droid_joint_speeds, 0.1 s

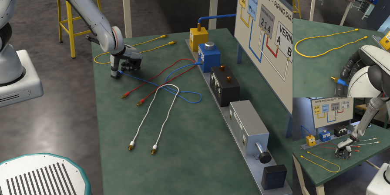R joints 27 26 123 54 48 -124, 525 -65 847, -11 17 -98, 84 54 0, 8, tips 25 46 154, 25 88 157, 9 62 105, -14 57 94, -31 56 84. Torso joints 538. Base. Camera 31 -1468 1778, 32 75 -58, 91 -42 -4

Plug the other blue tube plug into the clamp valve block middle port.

[0.00, 0.00, 0.00, 0.00, 0.00, 0.00, 0.97, -0.004, 0.021, -0.001, 0.004, -0.025, 0.000, 0.000, 0.000, 0.000, 0.000, 0.000, 0.000, 0.000, 0.000, 0.000, 0.000, 0.000, 0.000, 0.00]
